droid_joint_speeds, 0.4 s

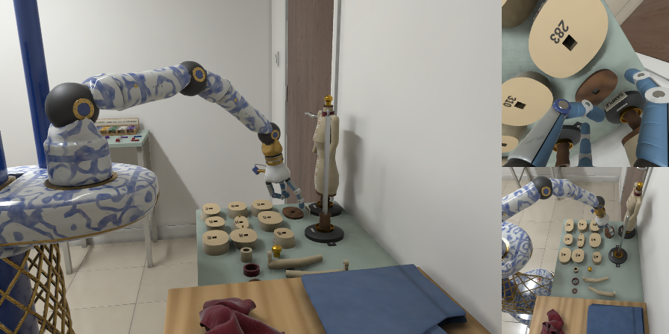R joints -40 76 -17 57 19 37 9, 617 332 48, 20 5 -98, 95 24 21, 94, tips 0 21 118, 62 36 146, -63 36 147. Torso joints 590. Base. Camera 331 -967 533, 13 96 -26, 99 -14 -2

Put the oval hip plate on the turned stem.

[0.01, 0.05, 0.00, -0.05, 0.00, 0.00, 0.00, 0.30, 0.000, 0.007, -0.021, 0.003, 0.003, 0.000, 0.000, 0.000, 0.000, 0.000, 0.000, 0.000, 0.000]
